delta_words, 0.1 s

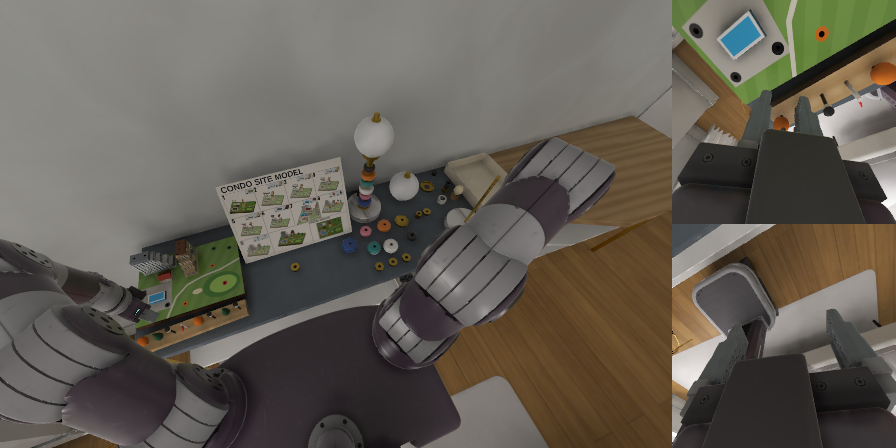R 299 735 246, 1 100 1, 100 -1 9, 94. L -553 777 199, -1 100 2, 92 2 -39, 30. Base. Camera 874, 0 83 56, 100 0 0

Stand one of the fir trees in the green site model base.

R right 0 L right 9 up 1 near 41 tipnear 1 cw 12 B500500500
